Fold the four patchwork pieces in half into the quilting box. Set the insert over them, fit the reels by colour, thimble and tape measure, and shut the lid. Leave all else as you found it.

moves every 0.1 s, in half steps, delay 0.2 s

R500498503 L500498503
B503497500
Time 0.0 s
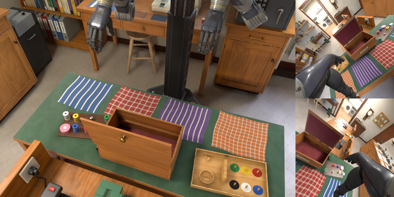C549 R453653464500600500459500409096t515488623i521606624m504606625r487607622l472604602e469660538 L559661469500600500541500591096t515512623i521394624m504394625r487393622l472396602e626659517

B511488500
B522477501
B531467501
B537461500
R486506498 B538459500
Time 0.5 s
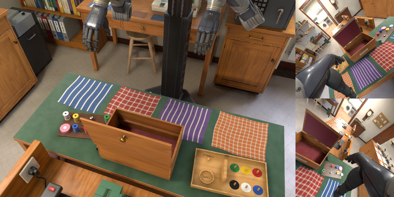C549 R444652461499600500459500409096t515488623i521606624m504606625r487607622l472604602e458660534 L549661466499600500541500591096t515512623i521394624m504394625r487393622l472396602e614658513

B536462501
B530469501
B520479501
B509491500
hold
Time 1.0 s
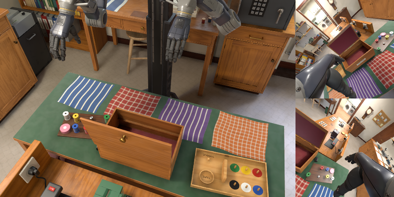C549 R417653452501600500459501409096t515488623i521606624m504606625r487607622l472604602e437660527 L523661457501600500541499591096t515512623i521394624m504394625r487393622l472396602e593659506

hold
hold
hold
hold
hold
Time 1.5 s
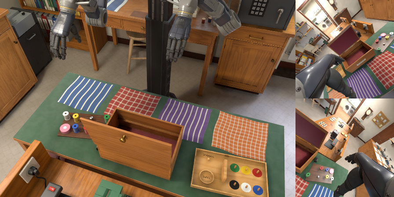C549 R419652452500600500459500409096t515488623i521606624m504606625r487607622l472604602e434660526 L525661457500600500541500591096t515512623i521394624m504394625r487393622l472396602e590659505

hold
hold
hold
hold
R498504501 L498504501
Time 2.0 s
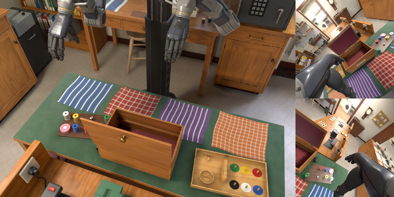C549 R418653452500600500459500409096t515488623i521606624m504606625r487607622l472604602e434660526 L523661457500600500541500591096t515512623i521394624m504394625r487393622l472396602e590659505

R496512501e499512498 L496512501e499512496
R497522502e499524498 L497522502e501522494
R498532504e499534498 L500530503e501532494
R501538504e500540500 L501538504e500540500
R501548504e501546504 L501548504e498548507
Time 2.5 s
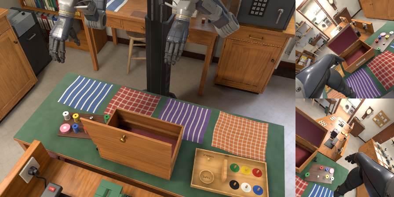C549 R418657451500600500459500409096t515488623i521606624m504606625r487607622l472604602e434662526 L523665457500600500541500591096t515512623i521394624m504394625r487393622l472396602e590661505

R500550503e501546504 L500550503e496548508
R498544504e501542502 L500544503e498544501
R498542504e500542500 L500542503e500542500
R500542503e500542500 L500542503e499542498
R500542503e500542500 L500542503e499542498
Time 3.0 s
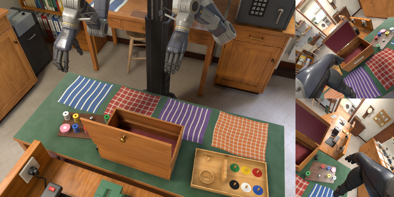C549 R418671452500600500459500409096t515488623i521606624m504606625r487607622l472604602e434677527 L524679457500600500541500591096t515512623i521394624m504394625r487393622l472396602e590676507

R500538503e499540498 L500538503e499540496
R500540503e499540498 L498538504e499540496
R500538503e499540498 L498538504e499538496
R500540503e500540500 L500540503e500540497
R498540501e500540500 L500540503e499542498
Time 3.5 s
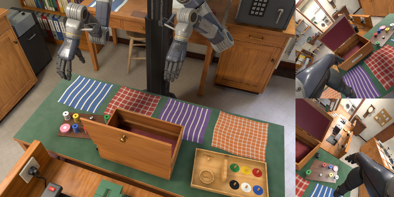C549 R418681452500600500459500409096t515488623i521606624m504606625r487607622l472604602e434686527 L524689457500600500541500591096t515512623i521394624m504394625r487393622l472396602e590685507

R500538503e499540498 L500538503e499540496
R500540503e500540500 L500540503e500540497
R498540504e500542500 L500540503e499540498
R498540504e500540500 L500538503e499540496
R500540503e500540500 L500540503e499542498
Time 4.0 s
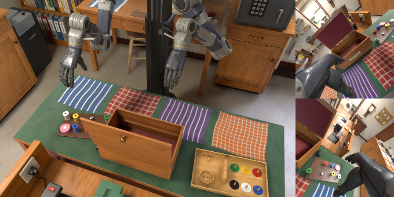C549 R418692451500600500459500409096t515488623i521606624m504606625r487607622l472604602e434697526 L524700457500600500541500591096t515512623i521394624m504394625r487393622l472396602e590696507

R500538503e499540498 L498540501e500540497
R500538503e499540498 L498540501e500540497
R500538503e500540497 L500538503e501538494
R500534503e499536496 L500532503e501536489
R500522503e498528494 L500522503e502526486
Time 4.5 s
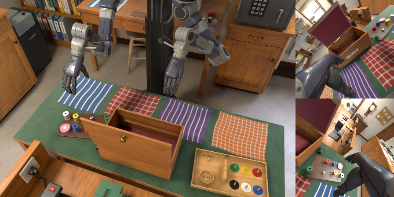C549 R418704452500600500459500409096t515488623i521606624m504606625r487607622l472604602e434711526 L524713457500600500541500591096t515512623i521394624m504394625r487393622l472396602e590710506

R498512501e499514496 L500512503e501514492
Le499504498
hold
hold
hold
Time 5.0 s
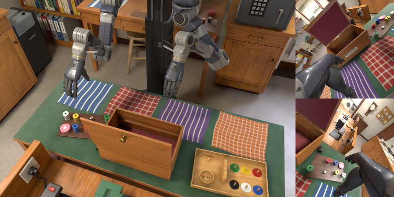C549 R418708451500600500459500409096t515488623i521606624m504606625r487607622l472604602e434715525 L524716457500600500541500591096t515512623i521394624m504394625r487393622l472396602e590713505

hold
R494506512500498500500t500507501i500493501m500492500r500493500l500495503 L482504506500502500500t500493501i500507501m500508500r500508500l500505503
R489512522500496500500t500512501i500488501m500488500r500488500l500491505 L463510514500504500500t500489501i500512501m500512500r500512500l500509505
R480520533500494500500t500512501i500487501m500488500r500488500l500491504 L442516520500504500500t500488501i500513501m500512500r500512500l500509504
R475526540500492500500t500512500i500489500m500488500r500488500l501490504 L425520524500506500500t500488500i500511500m500512500r500512500l501510504
R474532544500490500500t500512500i500489500m500488500r500488500l501492503 L419522526500508500500t500488500i500511500m500512500r500512500l501508503
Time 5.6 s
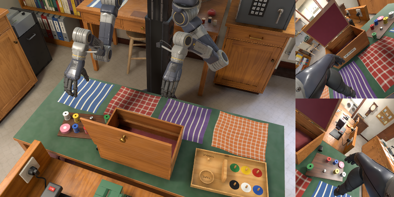C549 R417710454500600500461500408085t515497624i521596626m504597625r488598622l472598606e433717529 L518717459500600500543500590085t515504624i521404626m504403625r488403622l472402606e587714501

R474532544499490498500t500513500i500489500m500488500r500488500l500489502 L419522526499508498500t500487500i500511500m500512500r500512500l500511502e456500454
R474530544500490500500t500505500i500499500m500499500r500494500l500494501 L420524525498508501500t500495500i500501500m500501500r500505500l500506501e452498459
R475528543500490500500t501515499i500494500m500497500r500495500l500494500 L420524525498508501500t501485499i500506500m500503500r500505500l500506500
R475530543500492500500t500499500i500499500m500499500 L421522526500508500500t500501500i500501500m500501500
R475530543500492500500t500511499i500492499m500494499 L421522526500506500500t500489499i500508499m500506499
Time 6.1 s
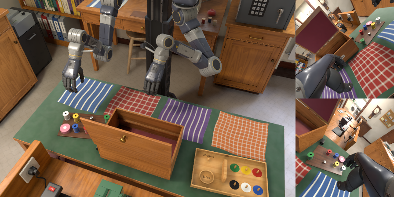C549 R410717464500600500468500405056t515512624i521582626m504583625r488582622l472584610e432724537 L499723464500600500548500588056t515488624i521418626m504417625r488418622l472416610e577715492

R475530543500490500500t499496500i500499500m500497500 L420524525498506501500t499503500i500501500m500503500
R475530543500490500500m500498500 L420524525498508501500e439496474
R475530543500492500500 L420522525501508502500e439494474
R475530543500490500500 L420522525501508502500e437494481
R475528543500490500500 L420522525498508501500e436494487
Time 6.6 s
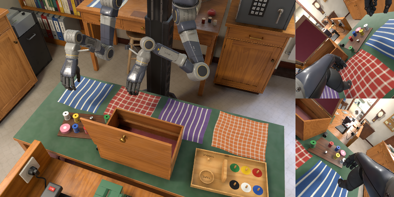C549 R403725475500600500477500403048t515516624i521579626m504580625r488580622l473582609e432729548 L477730470501600500554500584047t515483624i521421626m504420625r488420622l473418609e560715483

R475528543500492500500 L422522524498508501500e436494490
R477530541500492500500 L423522525498506501500e435494493
R477530541500490500500 L423522525500506503500e435492495
R477528541500490500500 L422522524501508502500e435488498
R475528543502492499500 L422522524500508500500e436488503
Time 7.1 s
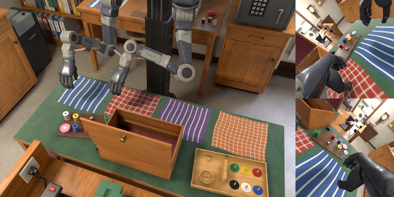C549 R396734486500600499485499401050t515514624i521579626m504580625r488580622l473582609e434733557 L455736477501600500560500580050t515485624i521421626m504420625r488420622l473418609e541713479

R477530541500492500500 L423522525498508501500e435486505
R478528540500490500500 L425522524500506503500e439486507
R482522535500492500500 L439518520500506503500
R489516524501494502500 L457512514
R496508514 L479504506
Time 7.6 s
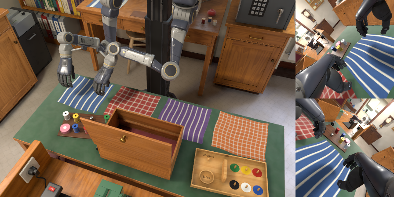C549 R389742498500600499495499400050t515514624i521579626m504580625r488580622l473582609e436735563 L431743484501600500566499575050t515485624i521421626m504420625r488420622l473418609e521709480

R501500504500500500500
R503498500
hold
hold
hold
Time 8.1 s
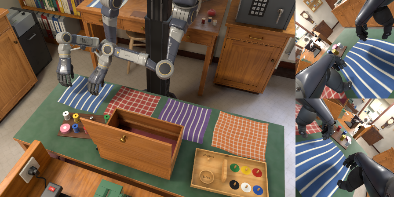C549 R387744501500600500497500400050t515514624i521579626m504580625r488580622l473582609e437735564 L427744485500600500567500575050t515485624i521421626m504420625r488420622l473418609e518709481

hold
L504498502
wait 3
R501506502 L501508502
R501516502 L501518502
R501528502498500501500 L501530502498502501500
R501536502497500500500 L501538502
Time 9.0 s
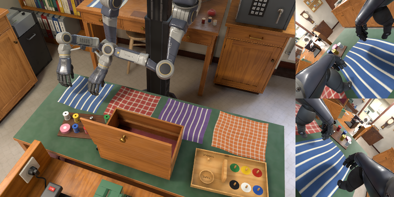C549 R387745501500600500497500400050t515514624i521579626m504580625r488580622l473582609e437735564 L427745485500600500567500575050t515485624i521421626m504420625r488420622l473418609e519709481

R501540502497500500500 L501542502497500502500
R500540503496500501500 L501540502497500502500
R501532502 L502532499e505506503
R501522502 L500522500498500501500
R500510500 L500510500
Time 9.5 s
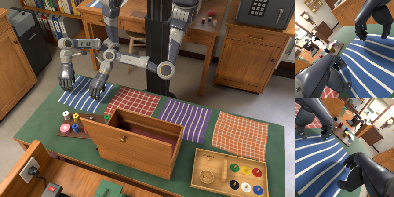C549 R387755501500600497497497400050t515514624i521579626m504580625r488580622l473582609e441736568 L426755485499600498567502574050t515485624i521421626m504420625r488420622l473418609e521713484

hold
hold
R503498500
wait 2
R501500502 L503500500
R501502502 L503504500
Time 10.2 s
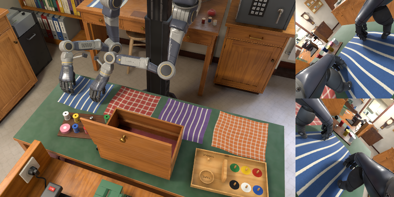C549 R387758501500600497496497400050t515514624i521579626m504580625r488580622l473582609e442736569 L426758485498600497567503574050t515485624i521421626m504420625r488420622l473418609e521713484

R503504500 L503506500
R503506500 L504508502t500501500
R503508500
Rt501500500 L501508502
R501506502 Lt500502501
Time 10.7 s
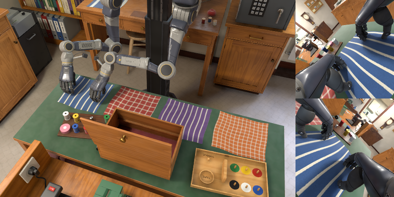C549 R387758501500600497496497400051t514514624i521579626m504580625r488580622l473582609e442736569 L426758485498600498567503574049t515485624i521421626m504420625r488420622l473418609e521713484

hold
R501504502t502501501 L503508500t501502501
hold
hold
R504506502500500500500 L503508500500500500500
R503506500503500500500 L503508500502500499500t501503501
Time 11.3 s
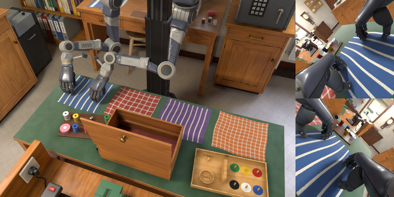C549 R387758501500600497496497400050t515514625i521579626m504580625r488580622l473582609e442736569 L426758485498600498567502574049t515485624i521421626m504420625r488420622l473418609e521713484

R503506500504500499500 L503508500503500498500
R503504500504500499500 L501506502503500498500t501503500
R503504500 L501508502503500498500
R503506500502500499500
Lt500499500
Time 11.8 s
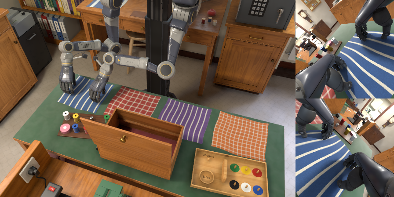C549 R387758500500600501496501400050t515514625i521579626m504579625r488580622l473582609e441736568 L426758484500600501567499574051t515486625i521421626m504421625r488420622l473418609e521713484

hold
R502508503
Ri500501500
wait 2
Rt500505500i500495500m500495500r500495500l500496500 L504510502t499495500i500505500m500505500r500505500l500504500
hold
Rr500495500l500496500 Lr500505500l500504500
Rt500506500i500495500m500495500r500495500l500496500 Lt500495500i500505500m500505500r500505500l500504500
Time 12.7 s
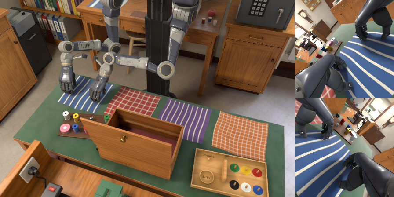C549 R387758500500600501496501400049t515515625i521579625m504579625r488579622l473581609e441736568 L426758484500600500567500574050t516486625i521421625m504421625r488421622l473419609e521713484

Ri500495500m500495500r500495500l500496500 Lt500495499m500505500r500505500l500504500
Rm500495500r500495500l500496500 Lt500495499i500501499m500505500r500505500l500504500
Rt500507499i500494499m500495500r500495500l500496500 Lt500495500i500501500m500505500r500505500l500504500
Rm500495500r500495500l500496500 Lt500496500m500505500r500505500l500505500
Rt500507499m500495500r500495500l500495500 Lm500500501r500505500
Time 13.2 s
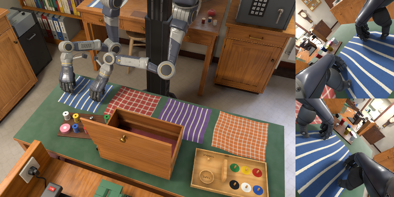C549 R387758500500600501496501400042t515517625i521576626m504570625r488570622l472574609e441736568 L426758484499600500567500574040t515480624i521422626m504428625r488430622l472426609e521713484

Rt500502500i500496500m500495500r500495500l500495500 Lt500495500m500499500r500505500l500505500
Ri500496500m500495500r500495500l500495500 Lt500495500r500505500l500505500
Ri500496500m500495500r500495500l500494500 Lr500505500l500506500
Ri500495500m500495500r500495500l500494500 Lt500495500r500505500l500506500
Ri500495500m500495500r500495500l500494500 L501510502500498497500t500494500i500501500r500505500l500506500
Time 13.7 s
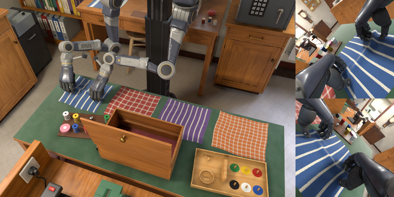C549 R387758500500600501496501400033t514519625i521572625m504563625r488563622l472567609e441736568 L426758484500600500567500574036t515475625i521422626m504428625r488437622l472433609e521713484

Ri500495500m500495500r500495500l500494500 Lt500494500r500505500l500506500
R501510504i500494500m500494500r500494500l500494500 L503510500t500497499r500503500
Ri500494500m500494500r500494500l500494500 Lt502485496i500508499m500504499r500487500l500488500
Ri500494500m500499500r500494500l501494500 Lt503472490i500515497m500508498
Ri500493499r500494500l501494500 L504508502t504467486i499520496m500510497
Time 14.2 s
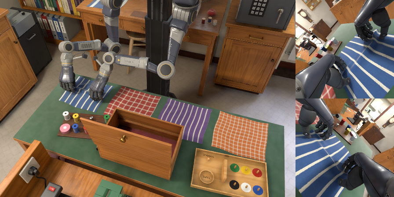C549 R387758500500600500497500400028t514519625i521567626m504557626r488554622l472556610e441736568 L426758485500600501567499574033t515472625i521421626m504428625r488444622l472442610e520713484

Rt501505499i500497499m500498499r500500499l500497500 L505508503t503477489r500497500l501497499
R502508509t501517497i499491497m500495498r500504499l500503499 L505508503t501489495i499513498m500506499r500502500l501502500
Rt503529492i499484495m500491497 Lt500496499i500509498m500504500r500504500l500504500
R502508506503500500500t503533488i499480493m500490496r500502500l500503500 Lt500495499i500510498m500504500r500504500l500504500
R500498500500500500500t503525490i499483494m501491497r500498501l500499500 L501500502500500500500t497519510i500494502m500500503r500506500l500505500
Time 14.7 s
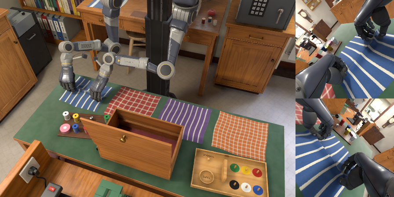C549 R387759500500600500497500400013t515530623i521562625m504553625r488551621l472552609e441736568 L426759484500600500567500574000t518442614i520435624m504439622r488432622l473430609e520713484

Ri499486495r500497500l500497500 Lt497518510i500494502m500500503r500506500l500506500
Rt502521490i498485494m501490496r500496500l500496500 Lt498515508m500501502r500506500l500505500
Rt502522489i498484494m500489495r500496500l500496500 Lt500503503m500504501r500506500l500506500
Rt502523489i498483494m500488495 Lt500497500m500505500r500506500l500506500
Lt500496500m500505500r500506500l500506500
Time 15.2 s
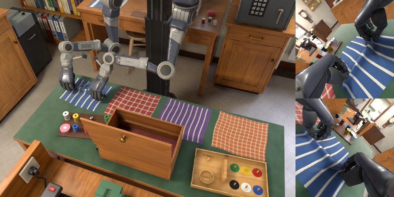C549 R387758500500600500497500400000t517541621i521556624m505550625r487550621l472552609e441736568 L426758485500600500567500574006t515458624i521433625m504441625r488440622l472438609e521713484

Rt502524489i500482493 Lt500496500m500506500r500506500l500506500
Rt502525488i501481492 Lm500506500r500506499l500506500
L504496502t501495498i500504500m500502499r500497499l500499500
L504486502500498500500t502480492i500514497m500507497r500497500
Rt500525488 L503474500497496502500t504469485i500520495m501510495l501497500
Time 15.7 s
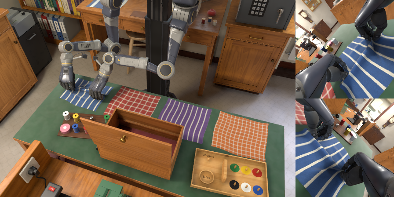C549 R387758500500600500497500400000t519541622i520555625m503546625r487547622l472549609e441736568 L426758484500600500567500574001t515455625i521430626m504447626r487449622l472447610e520713484

L503470500497496502500t503470484i499517494m501511495r500501500
L501476502l500501500
Rt500523488i494480491 L501488502500498500500t503478487i499517494
Lt503480487
Lt503483487
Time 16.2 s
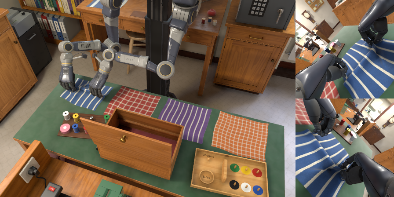C549 R387758500500600500497500400000t520544621i525555626m504541622r487547622l472549609e441736568 L426753484499600499565502576000t516441620i521435625m505454623r487447621l473445610e520712484

hold
L502500503t501490491i498514495m500500499r500498501l500498500
L502500506498498501500t499512501i499501499m499489502r499487502l499488501
L503500508t498537505i500486501m499470504r500476501l499477501
Lt498542505i500481502m499464505r500474499l501475500
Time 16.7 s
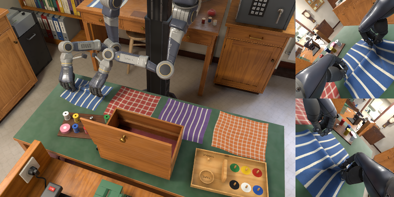C549 R387758500500600500497500400000t519545621i526555626m504541622r487547622l472549609e441736568 L426752485499600499565502576000t516442619i522436625m505456622r487447622l472445609e519712484

Lt498537503m500475502l501483499
Lm500488499l501492498
Lt500507500i500498499m500496499
Li500500499
hold
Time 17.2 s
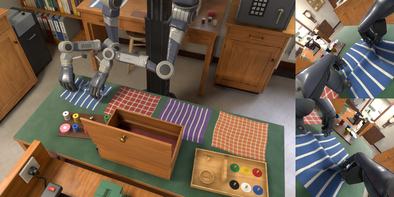C549 R387758500500600500497500400000t519545621i526555626m504541622r487547622l472549609e441736568 L426753485499600498564502577052t514486624i522418626m504421625r487419622l472418610e519712484

Lt501499501i499501500
hold
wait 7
L501510502t500497499i500501499r500504500l500504500
L502520503500498500500t501486498i500507499m500503500
L502524506t500497500i500502500m500501500
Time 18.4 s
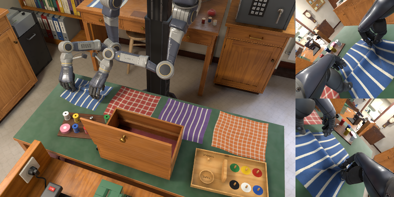C549 R387758500500600500497500400000t519545621i526555626m504541622r487547622l472549609e441736568 L426753485498600498564502577054t515488625i521419626m504419625r487418621l472417609e519713484

L501522504t500486498i500508499m500505499
L501512502t499505501i500500501m500502501
L503502500500500500500i500499500
L503500500m500500501
Lt500503500
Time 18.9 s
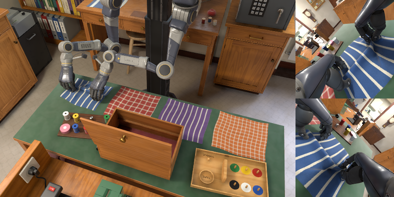C549 R387758500500600500497500400000t519545621i526555626m504541622r487547622l472549609e441736568 L426758486499600498563502577037t515476623i521426625m504423625r487422621l472420609e520714486

hold
L501500502
L501502502
L503504500
L503506500
L503508500
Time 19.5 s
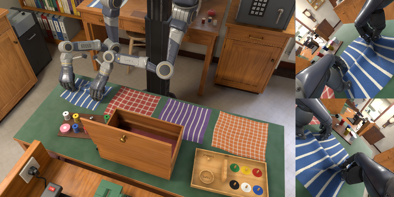C549 R387758500500600500497500400000t519545621i526555626m504541622r487547622l472549609e441736568 L426758486499600498563502577046t515484624i521423625m504423626r487422621l472420609e520714486

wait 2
L503506500t500495500i500504500m500506499r500505500l501507500
hold
Li500504500m500505500r500505500l500506500
L502504499i500504500m500504500r500505500l500505500
Lt501495500i500504500m500504500r500505500l500505500
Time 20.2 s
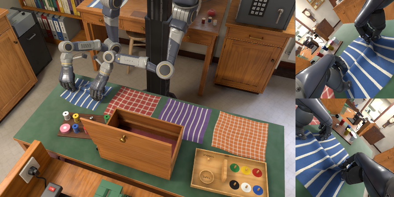C549 R387758500500600500497500400000t519545621i526555626m504541622r487547622l472549609e441736568 L426758486499600499563502577041t514483624i521426625m504428625r487426622l473427609e520714486

Lt501500500i500504500m500505500r500505500l500505500
Li500504500m500504500r500505500l500505500
Li500504500m500504500r500505500l500504500
Li500504500m500505500r500505500l500505500
L503504500i500504500m500505500r500505500l500504500
